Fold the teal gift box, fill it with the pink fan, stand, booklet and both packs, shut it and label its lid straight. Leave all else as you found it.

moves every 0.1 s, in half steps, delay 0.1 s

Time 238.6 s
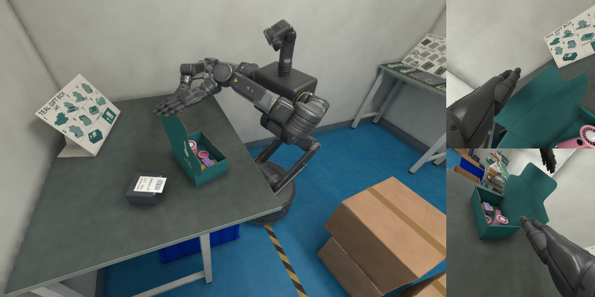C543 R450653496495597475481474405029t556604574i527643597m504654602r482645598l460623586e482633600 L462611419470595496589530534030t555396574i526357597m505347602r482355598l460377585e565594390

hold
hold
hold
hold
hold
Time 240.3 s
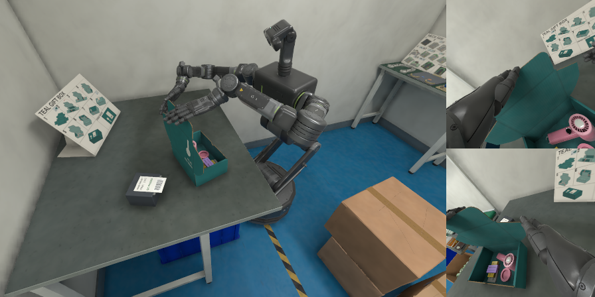C543 R448635475544541420411526464029t556604574i527643597m504654602r482645598l460623586e477639591 L469623424467594496588532534027t555394571i526357597m505347602r482355598l460377585e569599386

R459482429485530457500 L514532507
R441490420493516479500 L513538506t500503506l500501501
R453496442499506493500 L516546508497500496500t499504507
R479500474 L523554511496500500500t501505508
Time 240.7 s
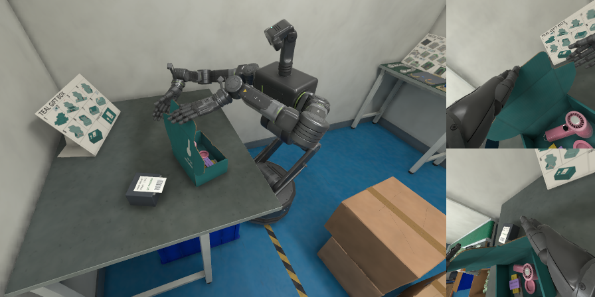C543 R439633462539526412413542474029t556604574i527643597m504654602r482645598l460623586e470643577 L472625426464593495587535533027t556394570i526357597m505347602r482355598l460376583e570601385

L526562515493500501500l500502503
L524552514493498505500t499503506l500503503
L521546512490498511500t498501502e503518493
L515548510489500514500t496499501l500502502
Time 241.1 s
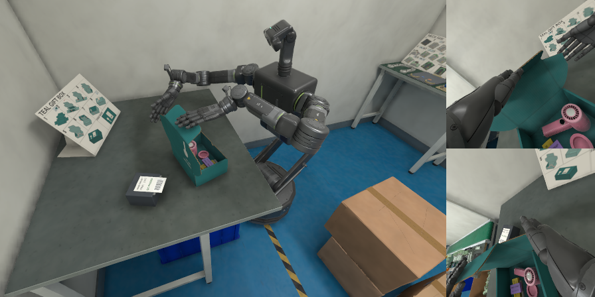C543 R438633461539526412413542474029t556604574i527643597m504654602r482645598l460623586e470643576 L476635428459590489585543531033t558400579i526357597m505347602r482355598l460378586e572605383

L509548504487500518500t497498498l500502502
L504550502488500521500t499497496i501500500
L501546498488500521500t499498498l500501502
L503542499489500519500t499498498
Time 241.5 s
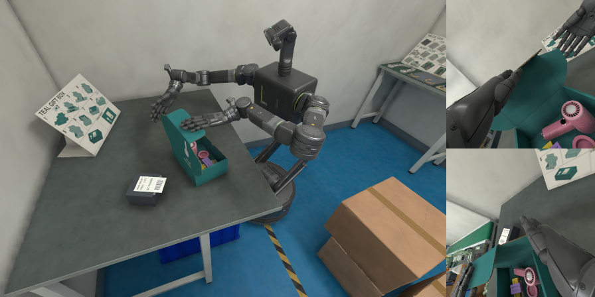C543 R438633461539527412413542474029t556604574i527643597m504654602r482645598l460623586e470643576 L477643429446582480577558526032t557398577i527356596m505347602r482355598l460376584e571613382

L518524504496500505500t498497497l501502503e502514496
L535508510505500489500t499497496e512488494
L546500511510500480500t499498496i500502503l501504504e515478496
L548498510512498479500i500503503r500501501e514480498
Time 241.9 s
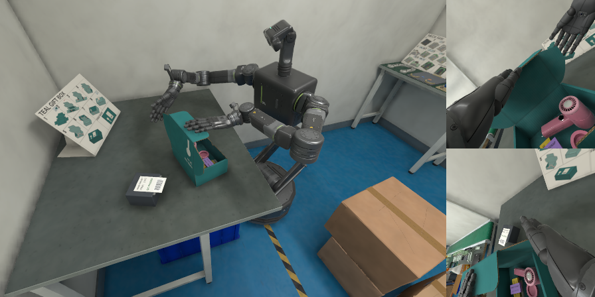C543 R438633461539526412413542474029t556604574i527643597m504654602r482645598l460623586e470643576 L482645431447582479579557524031t558396573i528355595m505345600r482354596l461377585e572613381

L547498509512498479500i499503504m499502502l499502502e515480496
L547496509513498477500t497499501i499502503r500502502l498502502e513478500
L546498511513498477500t500500502i499502503m498503503e515480496
L544502510510498480500t498500502i499501501m498503504r500503503l499501501e512484497
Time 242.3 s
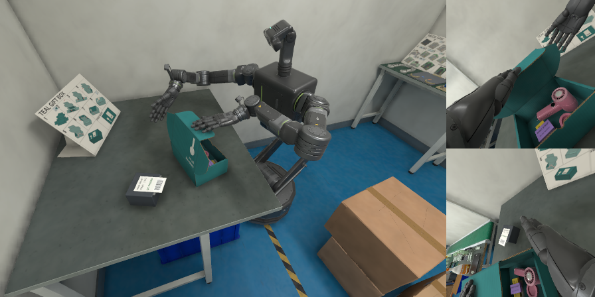C543 R438633461539527412413542474029t556604574i527643597m504654602r482645598l460623586e470643576 L491644434458589485585545528030t556396573i528356596m505345600r483354596l460379587e575608380

L523520502504498491500t501501501i499502503e504508495
L503538493500498504500t499500500i499502502m498504505r499503503l500499499e501528494
L486550487498498513500i499501501l500498498e496540494
L482554482498498514500r498503504
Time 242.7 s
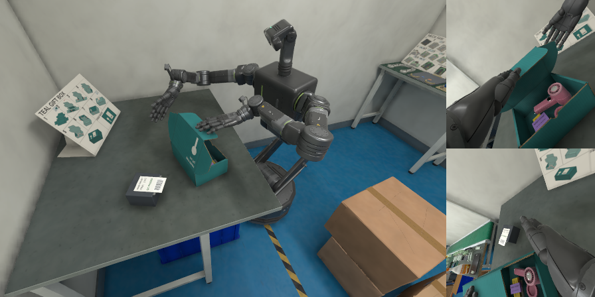C543 R439633461539526412413542474029t556604574i527643597m504654602r482645598l460623586e470643576 L493648434454587484583549527032t555396574i527356596m505343597r483353594l460378586e576612380

L482554478499500511500i499502502m497507508r498503504
L492548474503502504500i499503502
L524522460517508488500i499501501r498506508
L551494449536512475500i500499499m497509511r498507509
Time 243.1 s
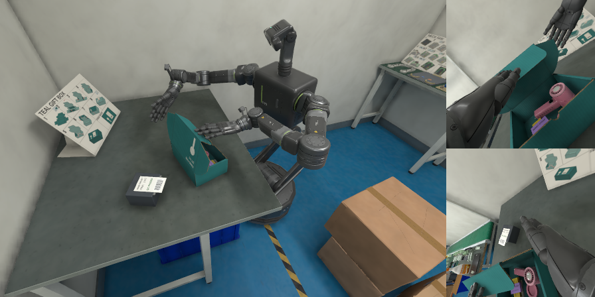C543 R438633461539526412413542474029t556604574i527643597m504654602r482645598l460623586e470643576 L492655430448584486581554524030t555396574i526359598m504343598r482353594l460377585e582619377

L547466438560500482500m498510511r499508509e638476471
L529460434575484492500i501499499m498508509r499506506e616490485
L513460431584474496500m498506506e597502493
L508464428585472499500r500498498e582508500
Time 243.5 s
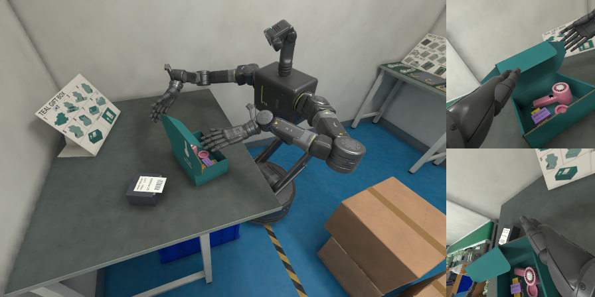C543 R439633461539527412413542474029t556604574i527643597m504654602r482645598l460623586e470643576 L499648419453585523581532549027t555396574i527357597m504352608r481360603l460377585e606617373

L507464430584472500500m498500500r501496495
L509466431582472500500m501494494r501496495
L511464436580472501500m502493493
L509464435581472501500r500498499
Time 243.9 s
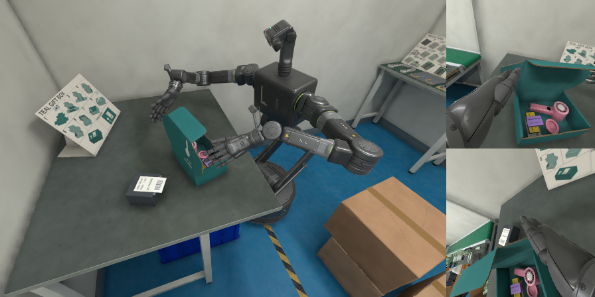C543 R438633461539527412413542474029t556604574i527643597m504654602r482645598l460623586e470643576 L500640406445561557569495572028t555396574i527356597m503349605r482356598l460377585e619619374

L500468436579474502500
L482470431575474501500
L444480440553482501500r500500499
L416488453526492501500r500501500e425494490
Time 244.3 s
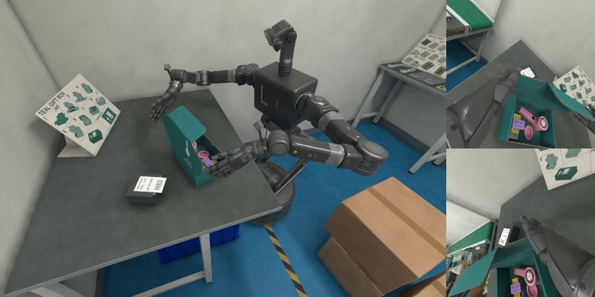C543 R439633461539527412413542474029t556604574i527643597m504654602r482645598l460623586e470643576 L495633393433529569557460572029t555396574i527356597m504347603r482355598l460377585e619621374

L434498475506498501500e436494494
L473496491500498500500
hold
hold
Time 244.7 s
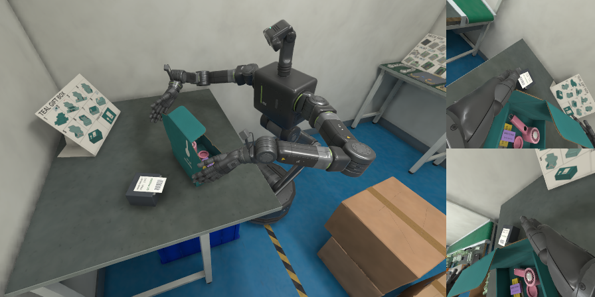C543 R438633461539527412413542474029t556604574i527643597m504654602r482645598l460623586e470643576 L487633389433526569556457571029t555396574i527356597m504347603r482356597l460377585e612620373

hold
R517498493 L499500520
R534498485 L500500538
R542498487 L507498546
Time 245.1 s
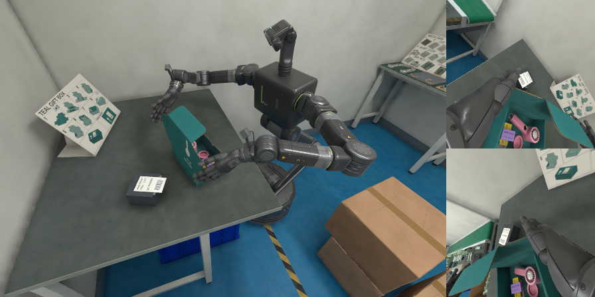C543 R442633460539527412413542474029t556604574i527643597m504654602r482645598l460623586e470643576 L487633393432526569556457571029t555396574i527356597m504347603r482356597l460377585e611620373

R538498499 L515496538
R534500508 L521498530
R532500511 L523500526
R535502510 L524502525
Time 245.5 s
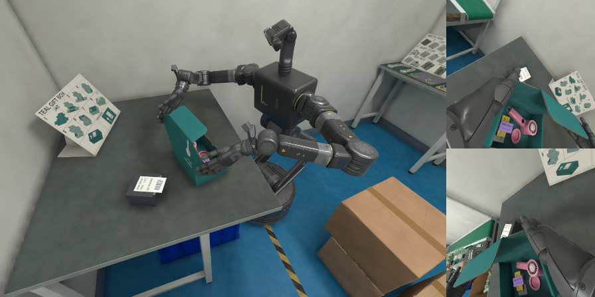C543 R448633460538527412413542475029t556604574i527643597m504654602r482646597l460623586e471643578 L490633399432526569556458571029t555396574i527356597m504347603r482355597l460377585e614620373

R536500508 L521502526
R537500507 L519500529r500500501
R537498502r501498503 L516500532r500501502
R539498497 L512498535
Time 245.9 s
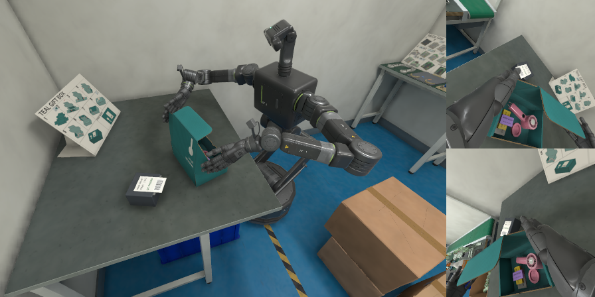C543 R455634462538527412413542476029t556604574i527643597m504654602r481649592l460623586e472643581 L494634404432527568555458572030t555396574i527356597m504346601r482352594l460377585e617620374

R539498492r501496505 L509498537r501504505
R539498488r502495506e496498494 L504496542
R538498485m500499500r502495506 L502498543r502505506
R535498483r502494506 L497498543m501503503r502505506
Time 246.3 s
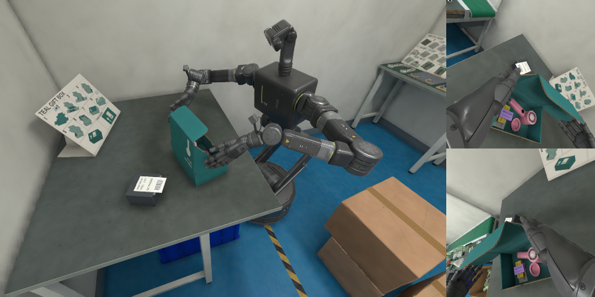C543 R462634460538528411412542476029t556604574i527643597m504654602r482647595l460623586e472643581 L495634411431527568555458572030t555396574i527356596m504346601r481354596l460377585e616620374

R533500482m500499500r502494506 L496498540i499501502e483496498
R532498484498494499500r502494506 L497496539502508501500r503504504e485492499
R531494486498490499500m500500501 L499496535501512503500i499501501m500501501
R530494488498486499500r501497504 L498496532501516503500
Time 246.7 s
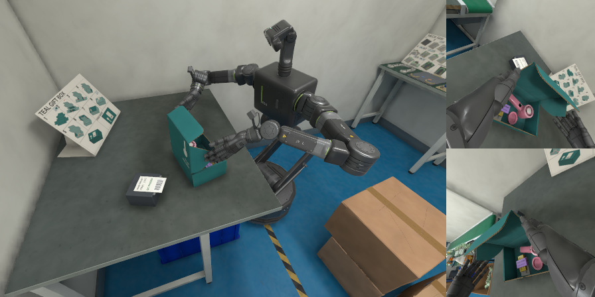C543 R468633457540527413413542473029t556604574i526644596m504653601r483643599l460623586e471643578 L495634418434527570557457570029t555396574i527356597m505348603r482357599l460377585e613619373

R526498488500482500500m500501500 L500498529500518500500i500500499
R523502484500478500500m500499501 L494502526500520500500m500499499r501499500
R518506482498478499500i501498503r499503497 L491506524501522503500r499498498
R513506486498486499500i501497504m500499501r499504496 L490506515r499498497
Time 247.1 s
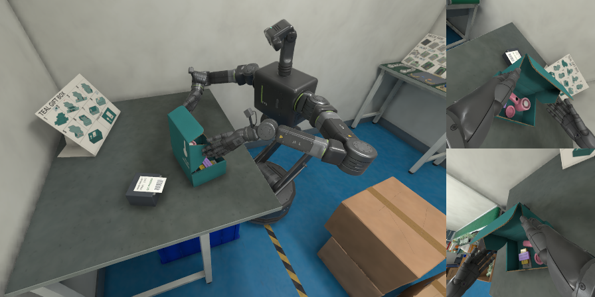C543 R472634455551527418418542462031t556604574i527646594m504654601r484641601l460623586e470644575 L494634423443526578566458562028t555396574i526358599m505347602r484357600l460377585e610619373

R504504497m500499501 L499504502i501498497
R489502523500504500500i500498503 L519502478500494500500
R470502552500512500500i500498502 L538502454501488498500i501498496
R455500571500510500500i500499501 L548500432500490500500i501498496
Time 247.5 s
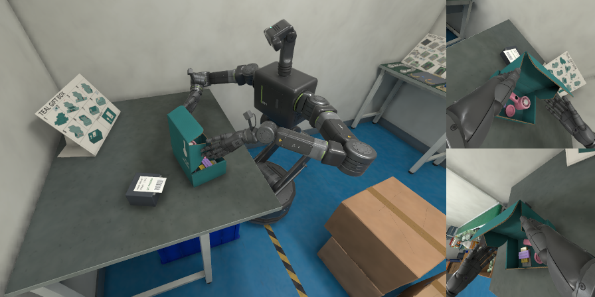C543 R470635459549527417417542464029t556604574i527644597m504653602r483645598l460623586e472644580 L496635419441526577564458564028t555396574i527358599m505347602r483356597l460377585e615620373

R447498574499502502500i500498501 L547500425497498501500i501497495
R442504561500488513500i499500500 L535506423488512503500i500497495
R438514546500474527500i500501499 L518514425476526508500i500497496
R440522527501462538500 L501520434464538514500i500498497
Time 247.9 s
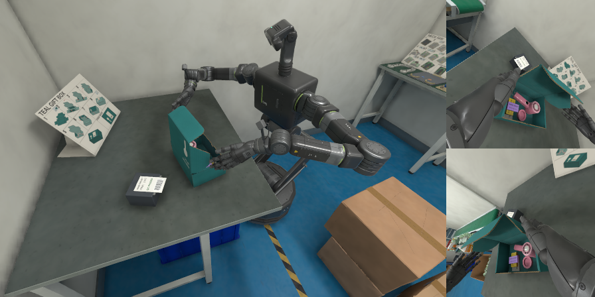C543 R458637471552531421416535458029t556604574i527643597m504653602r483645598l460623586e477641590 L504637404446531578570464562029t555396574i527357598m505347602r483356597l460377585e625622375

R442524514503454546500 L490524442456546517500i500499498
R446526507503452550500 L487524449452550517500
R448526506504450553500 L486526451451550519500i500497497
R450526507504450553500 L488526452451550519500
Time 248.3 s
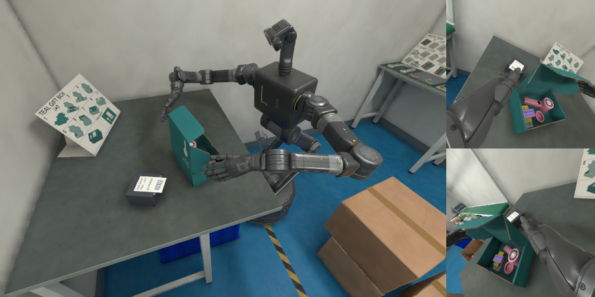C543 R447643474562551441427510432029t556604574i527644597m504653602r483645598l460623586e473646582 L502643392468551580590490543028t555396574i527358599m505347602r483356597l460377585e617627374

R452524508504450553500 L489526453451550519500i500497496
R452526508502450552500 L489524453449550518500
R452526508502450552500 L488526452449550518500i500501500
R453526506504450553500 L489526455452550517500i500501501
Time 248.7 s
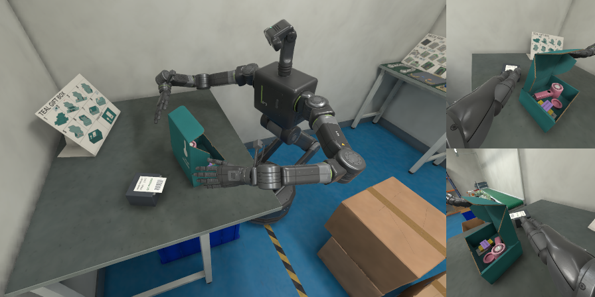C543 R436649476557573463456489411029t556604574i527644597m504653602r483645598l460623586e469646568 L500650382486574566599511508030t555396574i527356596m505347602r483356597l460377585e604630373

R456524508503452550500 L489526457455548516500
R473516505501468534500 L493516472468532511500
R489506504501486516500 L499506488484514506500
hold
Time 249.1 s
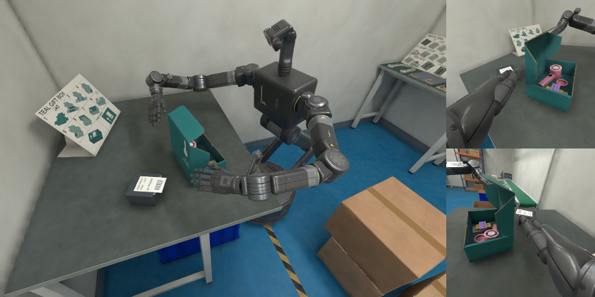C543 R429654477545586476481483403029t556604574i527644597m504653602r483645598l460623586e466644560 L499655375494586551597518482029t555396574i527356597m505347602r483356597l460377585e595631374

hold
hold
R497496479489484519500 L473496500491518514500
R491492458477464538500 L446492501483538527500
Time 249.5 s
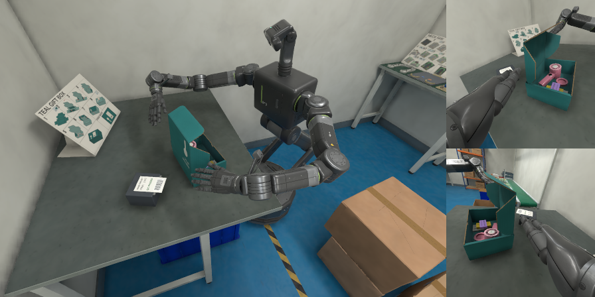C543 R429654476541588475485479403029t556604574i527644597m504653602r483645598l460623586e466644558 L498654374493587549595520478029t555396574i527356597m505347602r483356597l460377585e592631375

R490490446471454546500 L431492505478548536500
R491492449473456542500 L434494504476548535500
R502492454480464533500 L441492507478544532500
R510492460490476520500 L451490510483538525500
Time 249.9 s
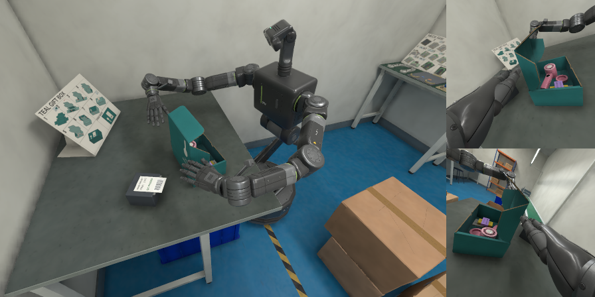C543 R427652465524592469522463410029t556604574i527644597m504653602r483645598l460623586e464642546 L483653374486591539576535445029t555396574i527356597m505347602r483356597l460377585e570629382

R516494466497484512500e496484467 L462492519487530518500
R516494468496490509500 L470494530489522513500
R515494469497494507500 L478494532492514507500
R516494472497496507500 L482494529495508506500
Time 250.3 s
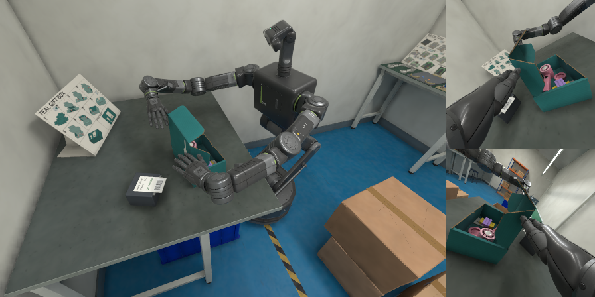C543 R429652459521592468532463413029t556604574i527644597m504653602r483645598l460623586e464640541 L476652379483592535561537430029t555396574i527356597m505347602r483356597l460377585e555623391

R517496473497498505500 L485494526495504506500
R519498474497498505500t499500500 L487496527496502505500
R523502484498498508500 L490498526496502505500t501500500
R528510498497498510500 L496502527497502505500e520512485
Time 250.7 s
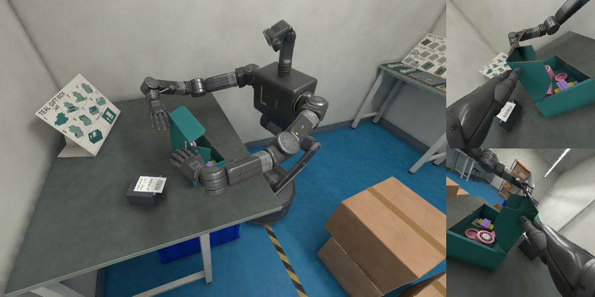C543 R432652454517592466536462415030t556604574i527644597m504653602r483645598l460623586e465641539 L472652383481593533558537428030t558397574i527356597m505347602r483356597l460377585e556625390

R533518509495498515500 L505506527495500506500e537520473
R536526513491494522500t501500501 L515512525494500508500t495498501e549528468
R540530515489490532500 L522518524489502513500
R538534514486488538500t498500501 L525524526484506519500
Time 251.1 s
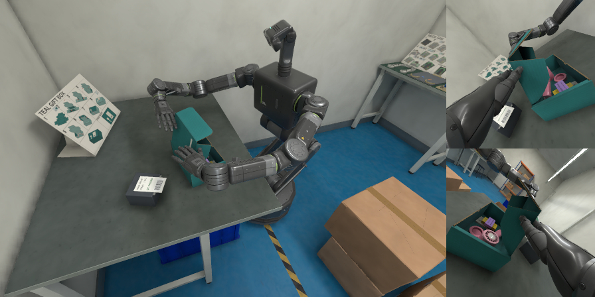C543 R438656456506592460544462419031t559603574i525644596m504653602r483645598l460623586e466649548 L475654387475592529554538425032t561398574i527356597m505347602r483356597l460377585e566630384

R535536515487490536500t495501501i502499501 L529528527479508525500
R527540517491494527500t495502501i504498502 L527530526476508531500t491496501
R513536524496496518500t497501501 L525532521478508527500t490496501
R493524532t496501501i505496505 L523534513483504521500t490497501
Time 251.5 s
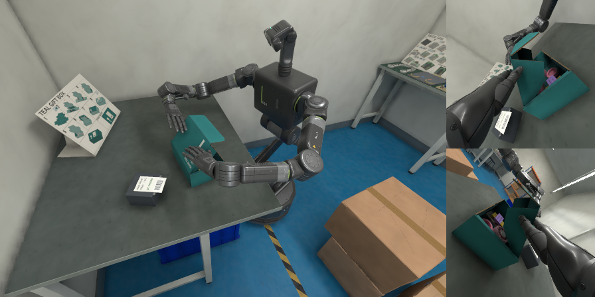C543 R443662459492588453555464424033t560602574i524647593m504653602r483645598l460623586e470656557 L480660391459589519541536416031t560397574i527356597m505347602r483356597l460377585e579638379

R483512530t492503501i505496505 L521528499489500513500t492498501
R490504517501500503500t491503500i505495505 L519518483t492498501
Rt493503500i503496504 L516506476t493498501
Rt500500499 L511502486498500499500t501500500i502502502
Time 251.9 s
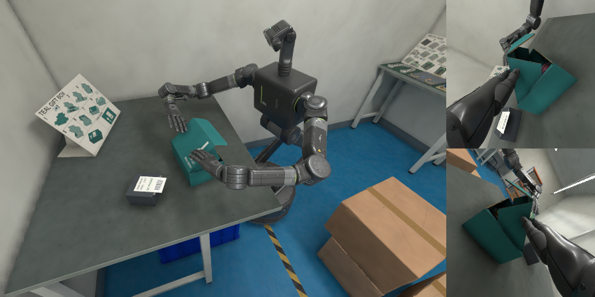C543 R440663462490587452556465425028t552605575i528643597m504653602r483645598l460623586e470657560 L483664389454587515539535415029t550395575i525355595m505347602r483356597l460377585e585641378

Rt504499499i502497504 Lt505501500i502502503
Ri501497503 Li503503503
Ri501498502 L502500501
Ri500499501 Lt501500500
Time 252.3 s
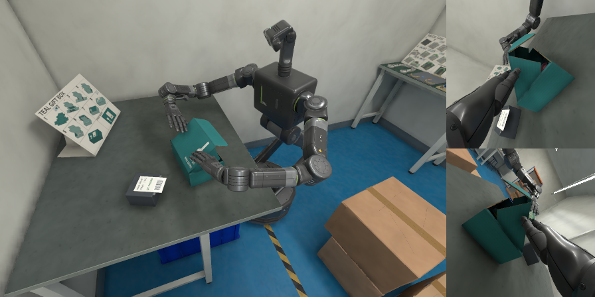C543 R440663462490587453556465425028t555604574i529641599m504653602r483645598l460623586e470656560 L483664388454588515539535415029t555396575i526356596m505347602r483356597l460377585e585641378

Ri500499501 L503496499
R507498503504500491500i499499501 L510466494499502497500e500476496
R513496504509502482500i499500500 L520434490498500495500i503503503e504458491
R515496505511504477500 L539424516496484485500i501501501
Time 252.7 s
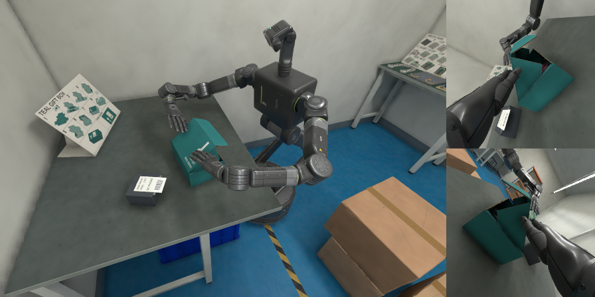C543 R441663463495589455553464423028t555604574i526641599m504653602r483645598l460623586e470656559 L485658387456588515539534414029t556396575i528358598m505347602r483356597l460377585e586637377

R515494505511502477500i501500500 L558440555496466471500i499499499
R517494506511502477500t499500500i501500500 L573450579495454464500t501500500
R518494504511502477500i502501500 L579448589495448460500t500500499i499498499
R518498504512502475500 L580448592496446458500t500500499
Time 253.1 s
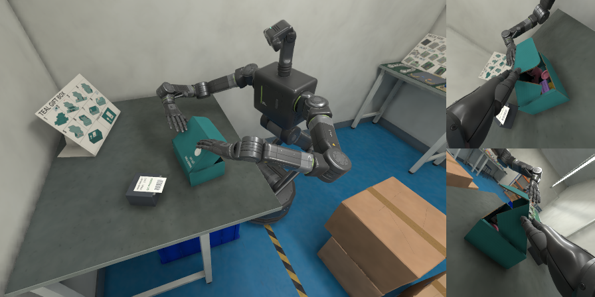C543 R445663464510592462545462419029t555604574i526642598m504653602r483645598l460623586e469655558 L499647400475597501568518429030t557396574i526357597m505347602r483356597l460377585e599627373

R516498503512504475500i502501499 L579450594497444456500t499500500e513428500
R515498505514504476500t500501500 L578452591497444456500e496424505
R517496506512502475500 L579452589496444458500t498499501
R517496506513502473500 L571470579496450462500
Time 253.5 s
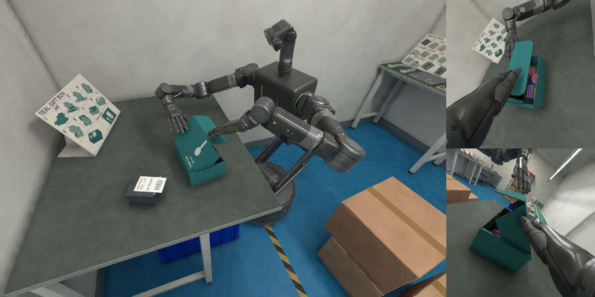C543 R448663465526592470536462415029t556604575i526642599m504653602r483645598l460623586e469654556 L516638418506600494592492460030t555396574i527356597m505347602r483356597l460377585e599612374

R518498504513504473500i502502498 L556498563497458470500t501500500
R516496503514504476500i502502497 L535530539499474479500t501500500
R518498504512502475500i502502497 L516550517
R518496504512502475500i501502496e497496496 L502554501502498496500t501500500
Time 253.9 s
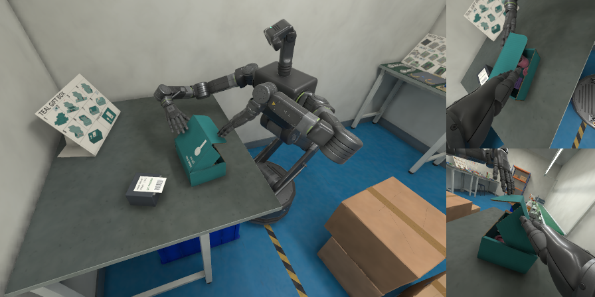C543 R452662467543587477527463411030t556604575i528644596m504653602r483645598l460623586e469654554 L524642427521598495595478480030t556396574i527356597m505346601r483356597l460377585e595608375

R518498504512504475500i500500499e496496498 L492548494
R516498503514504476500 L485538490m499501502
R517498506512502475500i500499500 L482534491t497499500r499499500
R518498504513502473500i500498502 L479532488r499499500
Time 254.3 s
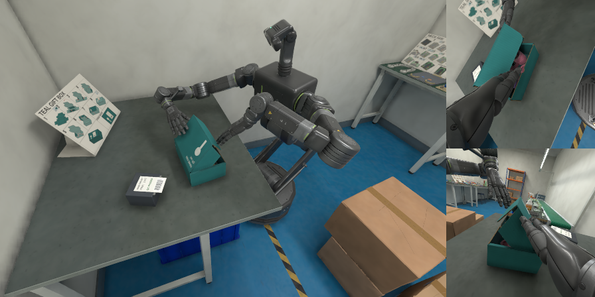C543 R456662468558580483519467408030t556604575i527645594m504653602r483645598l460623586e469654554 L521650425522598495595478480030t556396574i527356597m504346602r483355596l460377585e594613374

R518500504512504475500 L476528486t499500500m500501500r499500501
R516506503506502487500i500498503 L481524489m500500499
R512518503497500507500 L495520496r498500500
R509522504492500521500i500498503 L505516503
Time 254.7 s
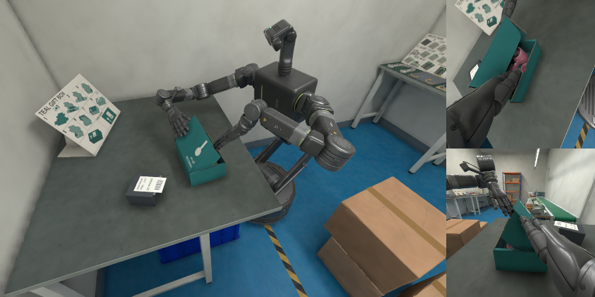C543 R458663469564575484514468406030t556604574i528645595m504653602r483645598l460623586e469656555 L517656423522598495595478479029t555396574i527356597m504347602r484355598l460377585e593616374

R509522504491500522500t498501500i499498503 L511514505r497500500e504498500
R507522503492500521500i499497504 L509512504
R506522501493498519500t499500500i499498503 L510510503r497500499
R504522502493498519500t498500500i499497504 L509510504
